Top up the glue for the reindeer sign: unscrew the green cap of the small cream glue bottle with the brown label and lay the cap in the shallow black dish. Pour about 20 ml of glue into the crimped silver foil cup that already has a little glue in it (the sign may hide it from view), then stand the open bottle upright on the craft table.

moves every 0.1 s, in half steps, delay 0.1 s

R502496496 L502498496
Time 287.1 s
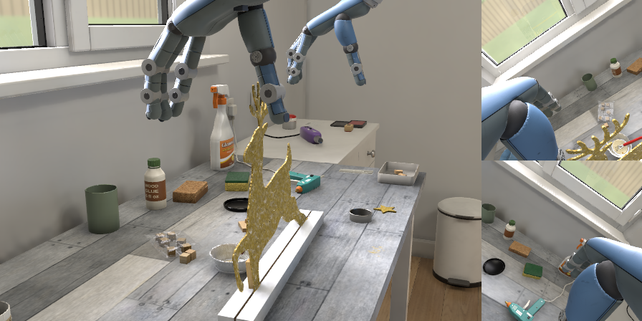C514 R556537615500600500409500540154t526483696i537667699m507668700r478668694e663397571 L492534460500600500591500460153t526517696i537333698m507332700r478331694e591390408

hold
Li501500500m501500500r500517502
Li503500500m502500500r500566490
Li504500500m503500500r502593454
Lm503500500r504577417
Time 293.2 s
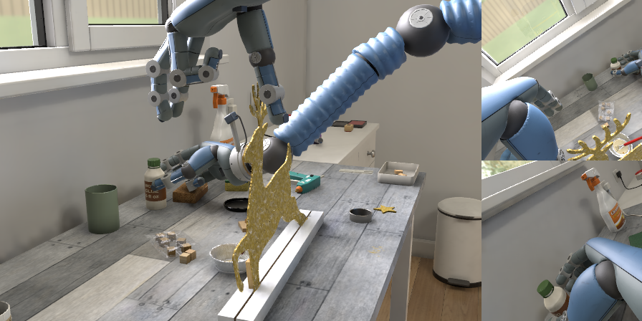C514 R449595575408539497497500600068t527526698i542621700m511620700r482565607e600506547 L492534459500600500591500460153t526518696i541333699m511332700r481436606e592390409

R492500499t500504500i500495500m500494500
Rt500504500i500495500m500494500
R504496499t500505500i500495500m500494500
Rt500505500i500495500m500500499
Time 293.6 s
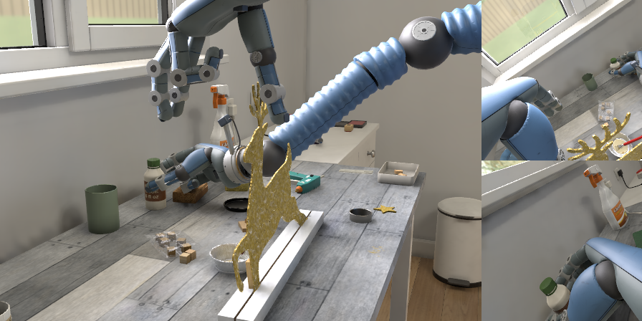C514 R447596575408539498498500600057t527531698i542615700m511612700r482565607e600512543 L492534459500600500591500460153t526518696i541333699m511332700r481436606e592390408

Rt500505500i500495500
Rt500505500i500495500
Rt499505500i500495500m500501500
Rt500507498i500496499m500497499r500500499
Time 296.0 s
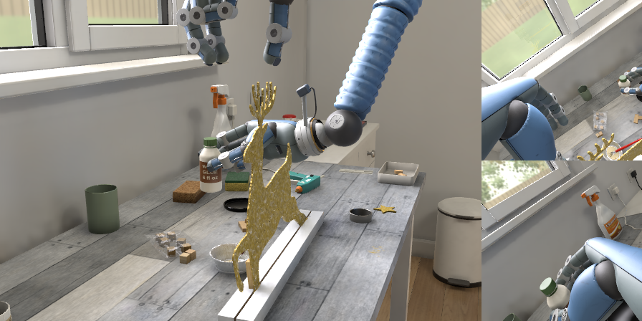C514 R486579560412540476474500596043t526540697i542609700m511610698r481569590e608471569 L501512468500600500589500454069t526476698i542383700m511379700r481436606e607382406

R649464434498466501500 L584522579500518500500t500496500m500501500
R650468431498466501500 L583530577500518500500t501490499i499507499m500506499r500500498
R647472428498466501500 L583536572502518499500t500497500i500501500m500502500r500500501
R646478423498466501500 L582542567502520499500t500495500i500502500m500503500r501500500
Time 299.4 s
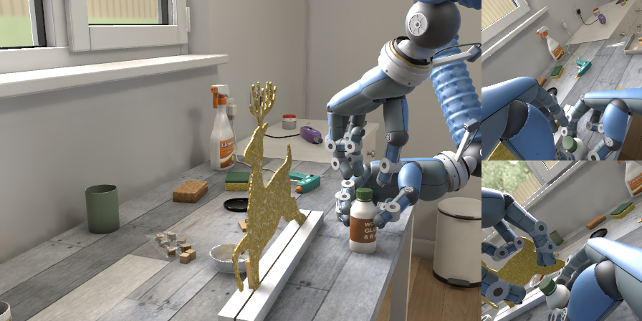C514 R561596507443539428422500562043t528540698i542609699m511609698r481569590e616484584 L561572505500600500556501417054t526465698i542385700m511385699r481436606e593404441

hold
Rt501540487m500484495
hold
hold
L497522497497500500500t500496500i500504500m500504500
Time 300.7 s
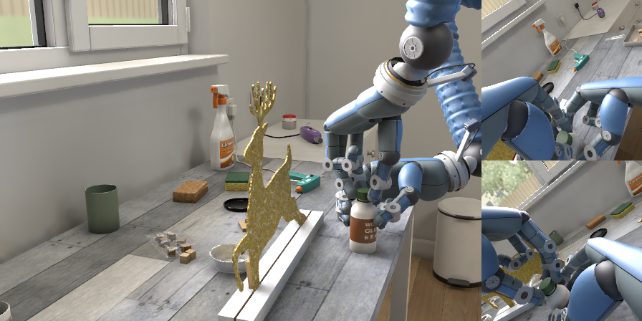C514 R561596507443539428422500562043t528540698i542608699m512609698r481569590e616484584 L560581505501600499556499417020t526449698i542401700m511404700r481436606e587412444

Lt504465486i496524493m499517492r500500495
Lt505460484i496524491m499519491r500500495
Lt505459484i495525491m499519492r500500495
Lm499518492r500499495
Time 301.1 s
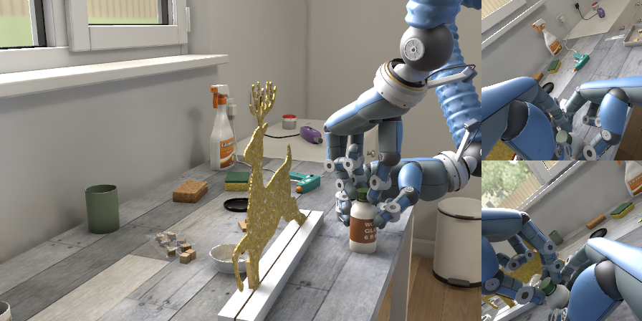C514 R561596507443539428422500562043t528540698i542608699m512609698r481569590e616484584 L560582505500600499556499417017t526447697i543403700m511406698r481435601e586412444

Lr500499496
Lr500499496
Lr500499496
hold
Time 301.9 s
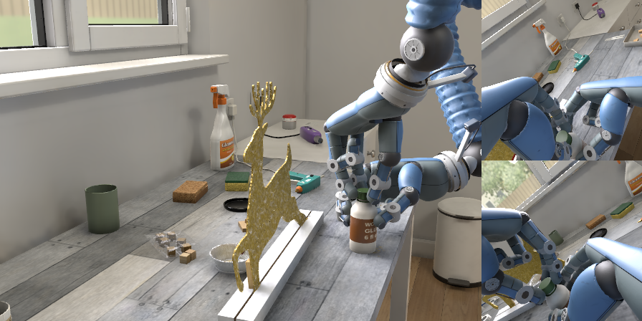C514 R561596507443539428422500562043t528540698i542608699m512609698r481569590e616484584 L560582505500600499556499417017t526447697i542403700m510406698r481432591e586412444

L502502496500486500500e515506519
L502502496498470501500e536504535
L505502496498448501500e564504557
L505500496498436501500e581504569
L503500495498432501500e582506567
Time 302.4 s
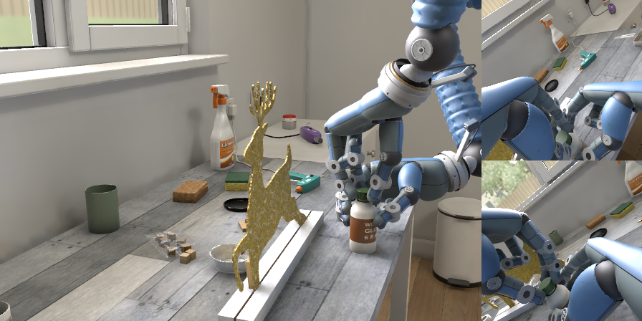C514 R561596507443539428422501562043t528540698i542608699m512609698r481569590e616483584 L560582505501600500563499422016t525447697i542403700m510406699r481431590e590412447

L502500496498434501500t510459483e561510551
L501500494498436501500e535514534
L501500494497434500500t515459484i496521492m499520491e514516524
L502500493497436500500e502518519
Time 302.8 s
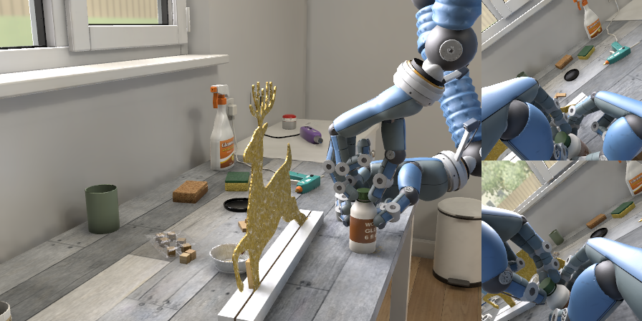C514 R561596507443539427421501562043t527540697i542609700m512609698r481569590e616483584 L560582506500600500587500451015t517447696i542407699m511404699r481431590e599412454

L504500492496452498500t520459484i496519493m499522490
hold
Lt524460485
hold
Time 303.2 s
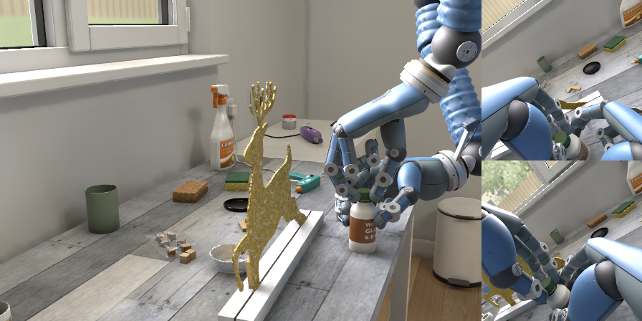C514 R561596507444539427421501561043t526541697i542609700m512610699r481569590e616483584 L560582506500600500597500477013t514445696i544409699m511403699r481431590e599414456

Lt525460484i494518492m499523489
hold
R504508502t502539488m498481493 L502500493500492500500t526460484e491508505
L501500494500476500500e472518500
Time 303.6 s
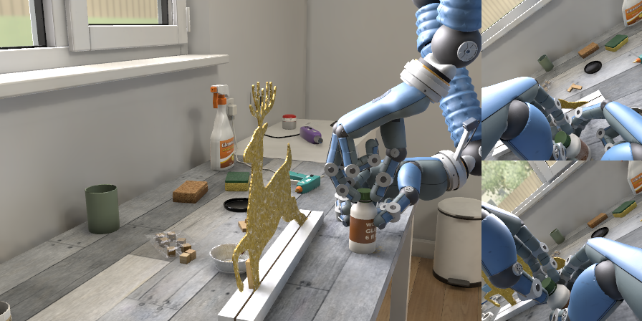C514 R561596507445539426420501561043t526541697i542609700m512610699r481569590e616483584 L560582505500600499597500477013t515445696i544408699m511403699r481431590e600414456

L501500494500460500500t527459484i493520492e452528495
L501500494497462500500
Lt529459483
L502500493
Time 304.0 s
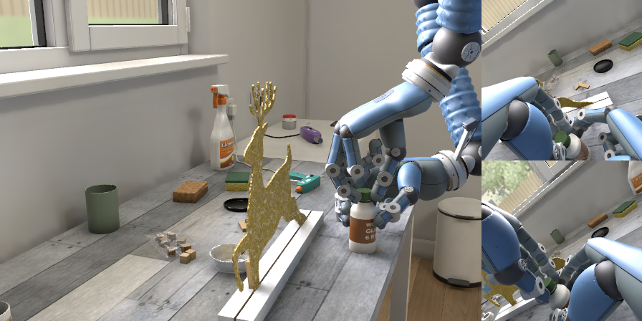C514 R561596507445539426420501560043t526541697i542609700m511610699r481569590e616483584 L560582506500600500600500492014t515446696i543407699m511403699r481431590e595416455

L502500493499492498500
Lt516458482i494528489m499517491
Lt506459483i495531488m499510494
L503502500499496498500t500460484m499507496e479514499
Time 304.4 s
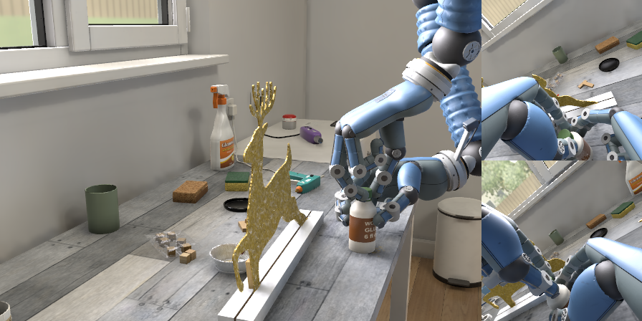C514 R561596507443538427421501562043t527541697i542609700m511610699r481569590e616483584 L560582505500600499600500496013t541446697i541400701m510416695r481431590e595416455

L503502500499480498500t498460484m499505497e454528494
L503502500499466498500e432544488
L503502500499466498500t498460484m500505497
hold
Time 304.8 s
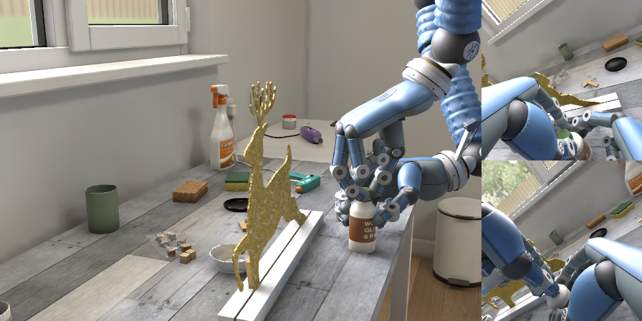C514 R561596507443538427422501562043t527541697i542609700m511610699r481569590e616483584 L560582505500600499600500507013t538446697i542400701m509414696r481431590e591418455

Lt499460484
hold
Lt498460484
hold
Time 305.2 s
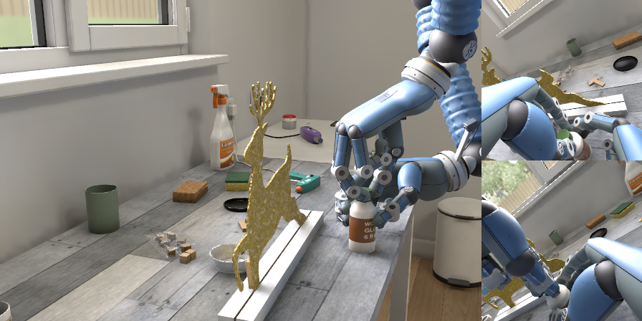C514 R561596507443538427422501562043t527541697i542609700m511610699r481569590e616483584 L560582505500600499599500514014t536446697i542400701m509413696r481431590e587421454

Lt498471490i497522493m500505498e481512495
L500500497t501491498i499507498m500502499e475514492
L500498497500502500500t502501500i500499500m500500499e467518488
L500498497t502501499i499497500m500499499e463520486
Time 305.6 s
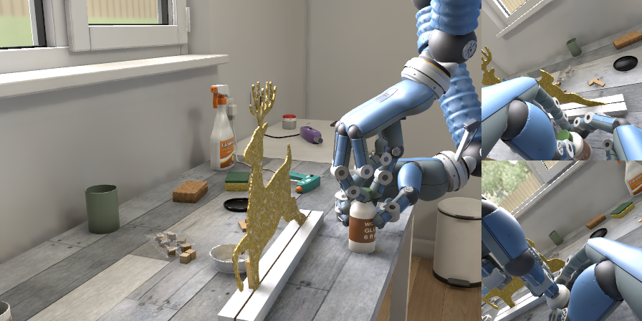C514 R561596507443538427422501562043t527541697i542609700m511610699r481569590e616483584 L560582505500600499599500514016t534448698i543400701m509412697r481431590e586421453

Lt502502500i499497500m500497500e462522484
L500496500500504500500t500503499i499496499m500495500r500500501e461522483
L500494500500508500500t495513500i499490499m501481502r500502507e460520479
L502494499500522500500t493512500i500492499m501477502r500504510e452518469
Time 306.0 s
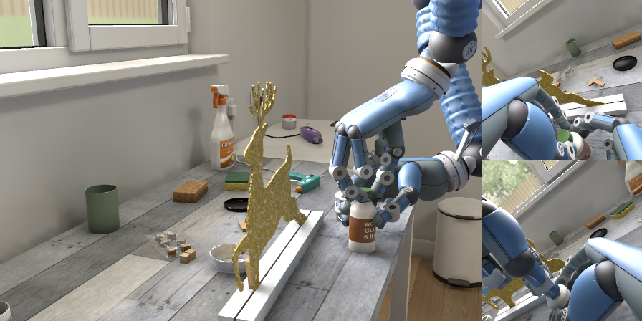C514 R561596507443538427422501562043t527541697i542609700m511610699r481569590e616483584 L560582505500600498599500513024t536451697i542395700m509407697r481431591e582423451

L503492500499538498500t493507501i500496500m501484502r500504511
L503490500497566500500m501496501r500501508
L503488503499592498500t497499501i500501500r500500505
L503490500499610498500r500500503
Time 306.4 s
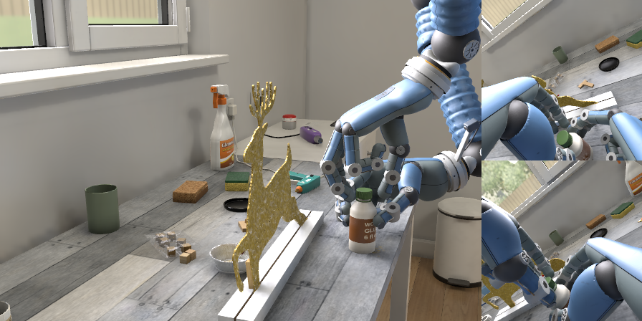C514 R561596507443539427422500562043t527540697i542609700m511610699r481569590e616483584 L560581505500600497600500490046t528461698i542389700m511388699r481435604e576424446

L503492497500618497500t499500500e446476405
L502494493500618497500r500500501e435490393
L504496492502614496500
L502496490500598497500
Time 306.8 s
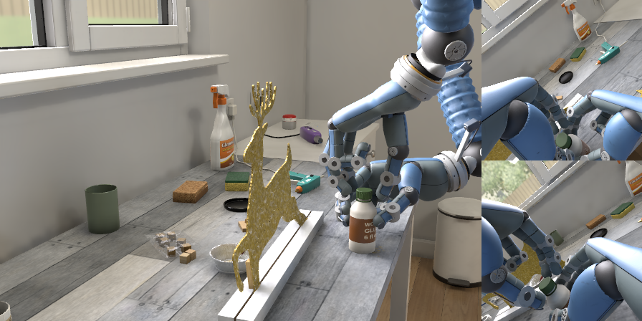C514 R561596507443539428422500562043t527540697i542609700m511610699r481569590e616484584 L560580506499600496575499434045t527461698i542389700m511389699r481435606e570419433

L501496492500578497500
L499496493500548497500
L501496494502524499500
L502498496
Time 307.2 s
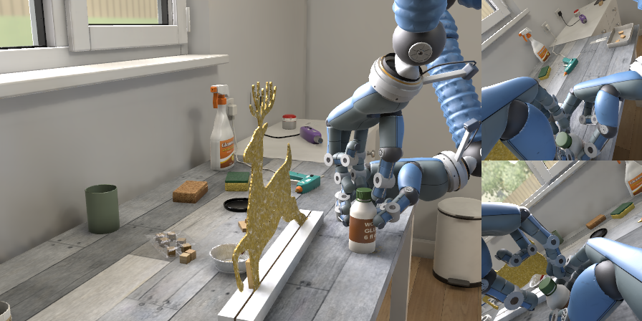C514 R561596507443539428422500562043t527540697i542609700m511610699r481569590e616484584 L560580505498600496543497410045t527461698i542389700m511389699r481435606e562420420

hold
hold
hold
hold
hold
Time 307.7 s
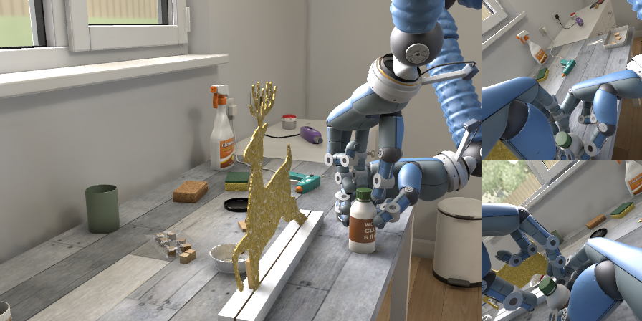C514 R561596507443539428422500562043t527540697i542609700m511610699r481569590e616484584 L560580505499600497540498409045t527461698i542389700m511389699r481435606e561421418

hold
L503498500
hold
hold
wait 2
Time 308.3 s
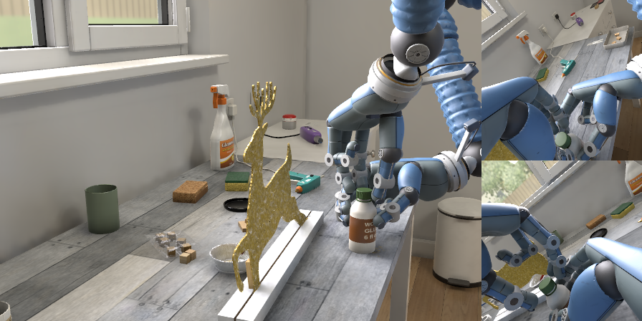C514 R561596507443539428422500562043t527540697i542609700m511610699r481569590e616484584 L561580505499600497540498409045t527461698i542389700m511389699r481435606e561421418

L495500497503500497500t500495500i500506500m500504501
L493504495506500495500
L491506495t500495500i500506500m500505500
Lt500495500i500506500m500506500
Li500506500m500506500
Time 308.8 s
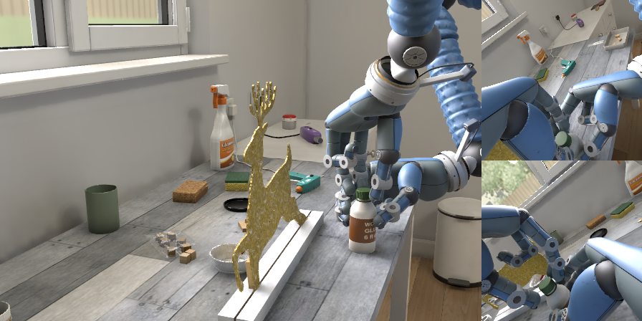C514 R561596507443539428422500562043t527540697i542609700m511610699r481569590e616484584 L560581505500600499540499408036t527456698i542395700m511393700r481435606e558423415

Lt499496500i500506500m500505500
L502498499t499496500i500501500m500506500
L503498497500496500500t500495500m500506500
L503498497500480500500t500499500m500506500
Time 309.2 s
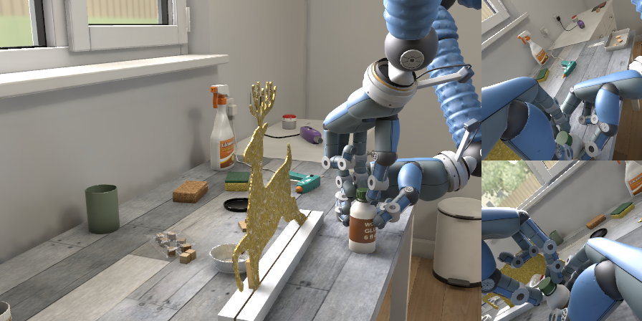C514 R561596507443539428422500562043t527540697i542609700m511610699r481569590e616484584 L559581505501600500540500408026t527452698i542400700m511400700r481435606e557424414

L503498497500456500500t500499499i500503499m500501499e521496542
L503498500500422500500t501490497i499507498m500504497r500500498
L504498499498396501500t502481495i499510497m499508496r500500495e562490609
Rt501538488 L503498500498380501500t503476493i498512497m499511495
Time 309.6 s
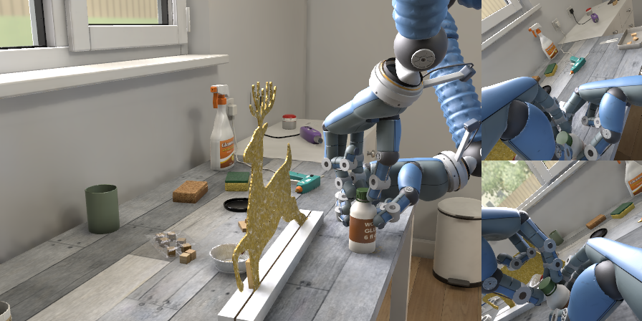C514 R561596507443539428422500562043t527540697i542609700m511610699r481569590e616484584 L559581505501600500551500414023t526451698i542401700m511403700r481435606e559423418

L502496499496374501500r500500495
L502496499496372501500t504477493r500500495
L500496500496370501500e564530615
L502496499496368501500r500499496
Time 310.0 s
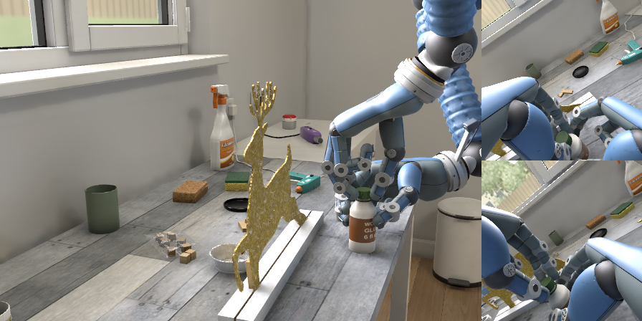C514 R561596507443538427422501562043t527540697i542609700m511610699r481569590e616483584 L560581506502600501595499469018t525449698i542403700m511405699r481435599e570422437

L502496499496366501500r500499496
L502498499496364501500
L502496499496362501500r500499496
L502498499497362500500
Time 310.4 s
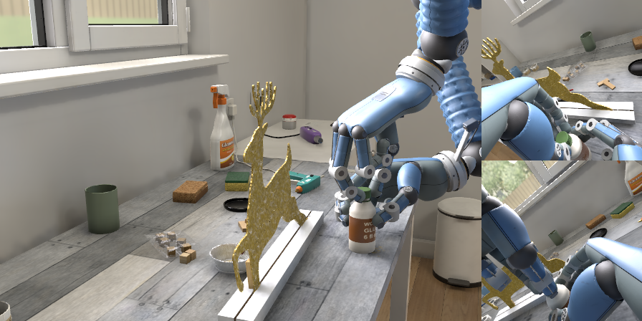C514 R560596507443539428422501562043t528540697i542609700m511610699r481569590e616483584 L559581506501600501592499539018t525449698i542404700m511405699r481434594e576429450

L500498500497362500500t505476493r500498497
L500498500499362498500
L500496500499362498500e433620493
L499496498499374498500e421620471
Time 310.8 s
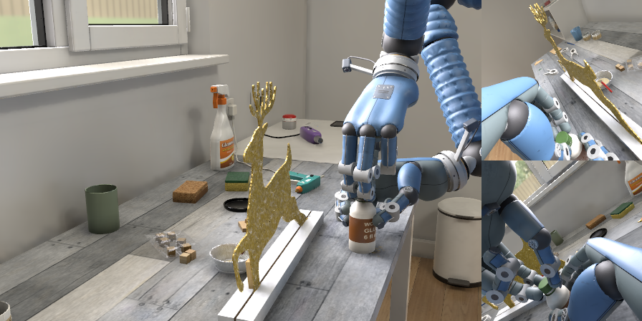C514 R561596507443539428422501562043t527540697i542609700m511610699r481569590e616483584 L560581506500600500549500587018t524449698i542404700m510405699r481432591e574442457

L496498495499394498500
L495498494502426499500
hold
L499498496503482500500t506477493i498511496r500499500
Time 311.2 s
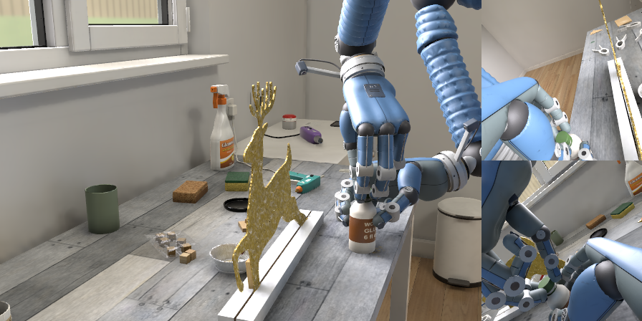C514 R561596507443539428422500562043t527540697i542609700m511609699r481569590e616483584 L559581506501600499480501598018t525448698i542403700m510405699r481432590e564457453

hold
Rt500538489m499481493
L497496497
Lt506478494m500509497
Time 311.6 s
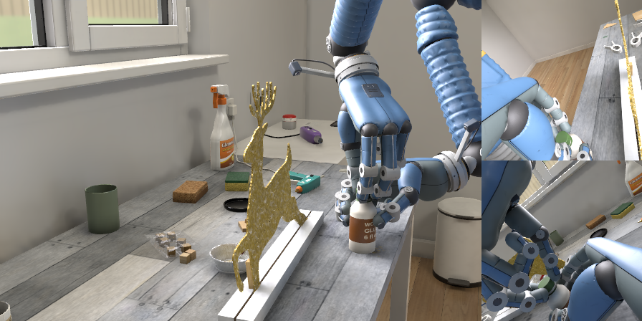C514 R561596507443539428422500562043t527540697i542609700m511609699r481569590e616484584 L560581506501600500473501596018t525448698i542403700m510405699r481431590e562458452

Lt503490497i499505498m500504498
L497496497500502500500t500501500i500499500m500500499
Lt500502500i500499500m500499500
L499496496500504500500t500502500i500497500m500498500
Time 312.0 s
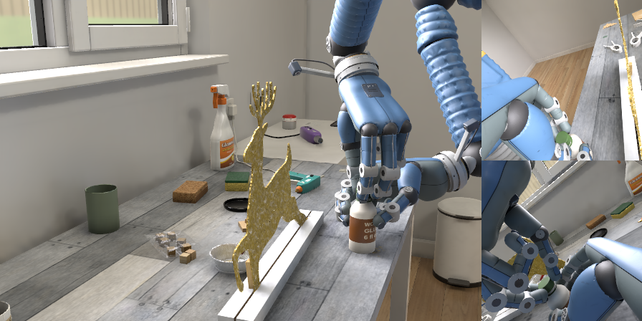C514 R561596507443539427422501562043t527540698i542609699m511609698r481569590e616483584 L560581506501600499473501596021t524450698i542402700m511403699r481431590e562458452

L499496496500516500500t500503500i500496500m500496500
L500496497500532500500t501508500i500491500m500490500r500502505
L500494497501562502500t502511500i500490500m500487500r500502508
L503492500501594502500t502507500m500491500r500502508
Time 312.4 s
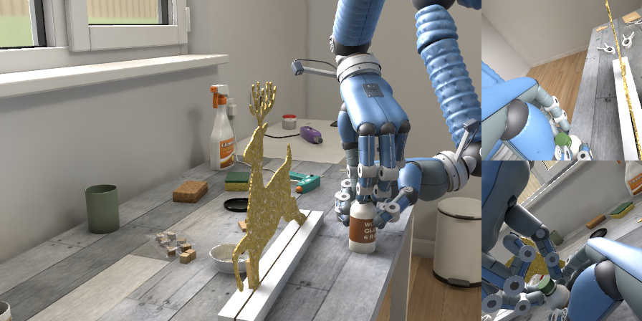C514 R561596507443539428422501562043t527540698i542608699m511609698r481569590e616483584 L559581506501600499482501598035t525456698i542395700m511396699r481433593e563457452

L503490497501620502500r500501509
L505488496501632502500r500502508
L505490496500638500500
L503492497500638500500r500501503
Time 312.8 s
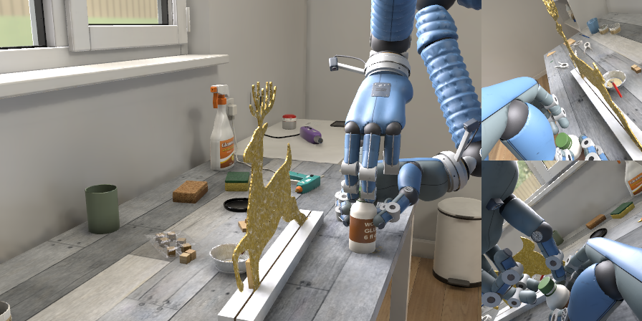C514 R561596507443538427422501562043t527540698i542608699m511609698r481569590e616484584 L559580506501600500534500594045t526461698i542390699m511389699r482435603e566449453

L505494496500638500500
L505494496500638500500
L503494495500638500500
L505494493500638500500
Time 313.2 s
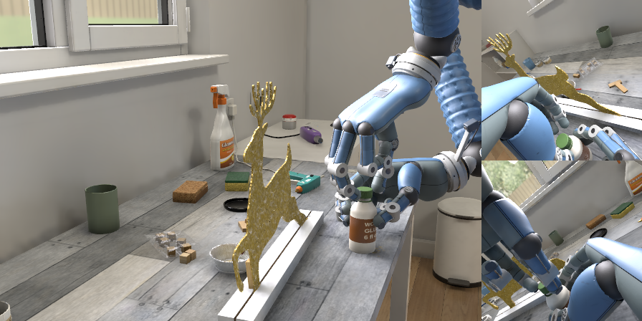C514 R561596507443538427422501562043t527540698i541608699m511609698r481569590e616484584 L559580506501600500593499537046t526461698i542390699m511389699r482436606e567437446

L504496492500638500500
L505496493502638499500
Rt499539488m499482494 L504496492502638499500
L504496492503636497500
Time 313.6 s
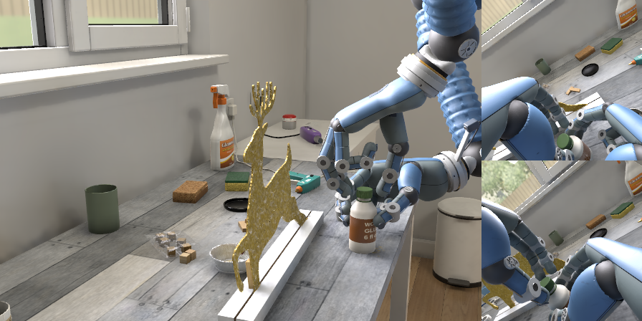C514 R561596507443538428422501562043t527540698i541608699m511609698r481569590e616484584 L559579506500600499596499472046t526461698i542390699m511389699r482436606e563428432

L502496490503624497500
L500496490504604499500
L500496490503572500500
L499496493503540500500
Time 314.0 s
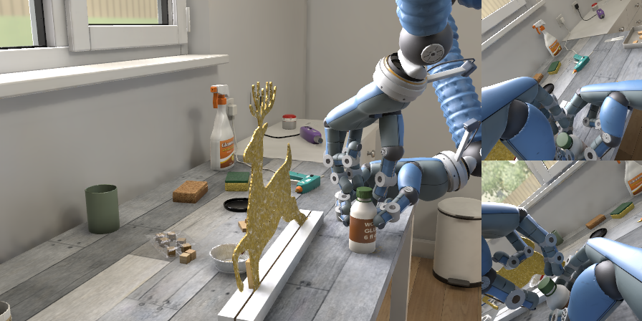C514 R561596507443539428422501562043t527540698i541608699m511609698r481569590e616483584 L560579505501600499551499414046t526461698i542390699m511389699r482436606e556426414

hold
L500498497
hold
hold
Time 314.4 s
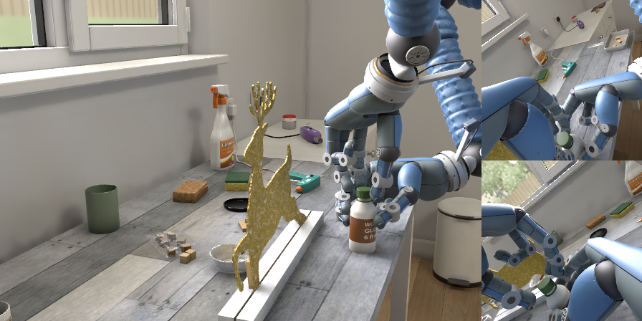C514 R561596507443539428422501562043t527540698i541608699m511609698r481569590e616483584 L560579505500600500540499408046t526461698i542390699m511389699r482436606e554426409

hold
L502500499t500495500i500504500m501504500
L500502500
L500504500i500504500m500504500
Lt500496500i500504500m500504500
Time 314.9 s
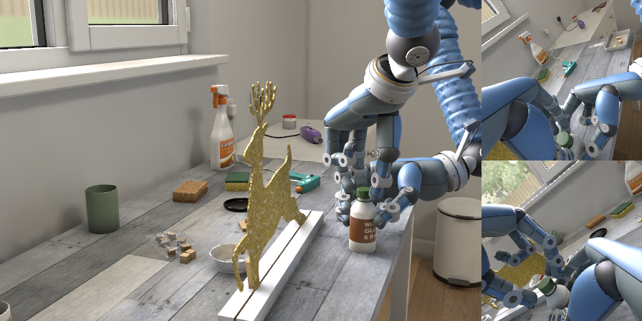C514 R561596507443539428422501562043t527540698i541608699m511609698r481569590e616483584 L560580505501600500541499409039t526457698i542393700m511392699r482436606e554427408

Li500504500m500504500
Lt500497500i500504500m500504500
Lt500497500i500504500m500504500
L502496499500496500500t500496500i500504500m500504500
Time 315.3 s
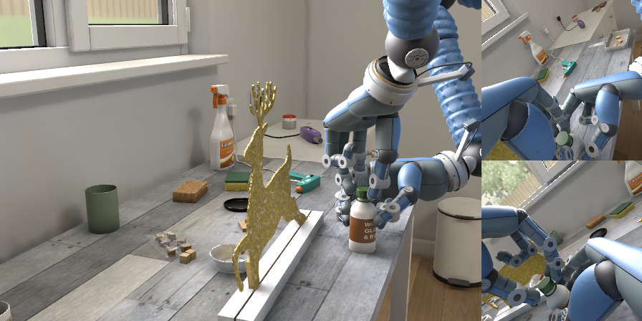C514 R561596507443539428422501562043t527540698i541608699m511609698r481569590e616483584 L559580505501600500541499409030t527454698i542397700m511397699r482436606e554427409

L503498497500480500500t500496500i500505500m500504500e499508511
L503496497500456500500t500496500i500505500m500504500
L504498499500422500500t500501500i500499500m500504500
L503498500500392500500m500504501
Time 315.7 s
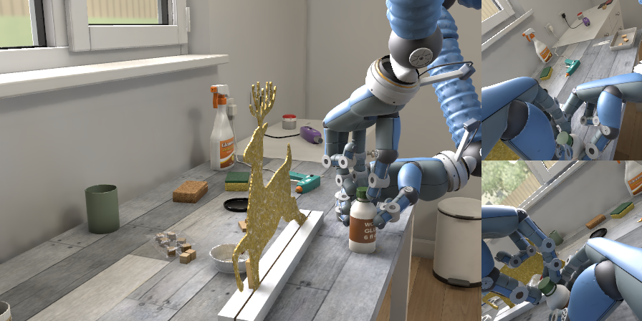C514 R561596507443539428422501562043t527540698i541608699m511609698r481569590e616483584 L559580505501600500548499412023t526450698i542402700m511402699r482436606e554427410

L503498500498372501500t501494499i499504499m500501500e550510629
L503498500496364501500t502484496i499509498m499504497r500499496
L504498499496362501500t503476493i498513496m499508495r500500495
L503496500496362501500t504475493m499509496r500500495
